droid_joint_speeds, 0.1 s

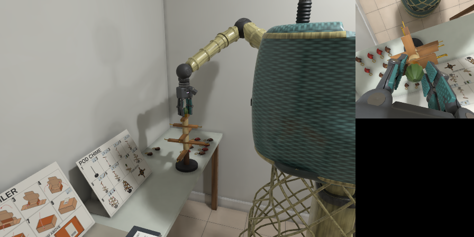R joints 123 52 43 123 98 63 -89, 610 -252 359, -1 2 -100, 51 86 1, 43. Torso joints 812. Base. Camera 49 1016 803, 41 -85 -33, -91 -42 -4

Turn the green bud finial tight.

[0.00, -0.01, -0.01, 0.02, -0.05, -0.01, 0.03, 0.97, 0.000, 0.000, 0.000, 0.00]
